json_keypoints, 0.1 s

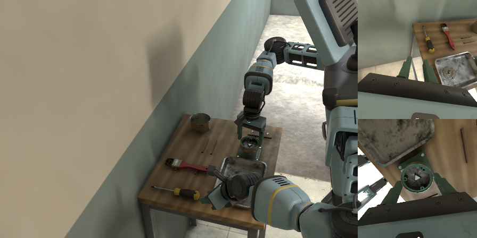R 377 -86 78, 1 2 -100, 97 -26 0, 83. L 439 366 180, 64 -29 -71, -42 -91 0, 30. Base. Camera 209 1133 1053, 30 -76 -57, -94 -33 -7
{"right": {"points": [376.4, -88.2, 197.5, 327.5, -72.4, 77.5, 427.1, -99.4, 77.6]}, "left": {"points": [361.8, 401.4, 264.8, 428.3, 343.4, 179.7, 449.2, 388.7, 179.8]}, "base": [0.0, 0.0, 0.000]}

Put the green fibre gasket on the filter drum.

{"right": {"points": [375.1, -89.4, 210.5, 326.8, -73.1, 90.2, 426.3, -100.5, 90.9]}, "left": {"points": [357.3, 389.4, 260.6, 422.4, 330.4, 175.2, 444.3, 375.2, 175.4]}, "base": [0.1, 0.0, 0.000]}
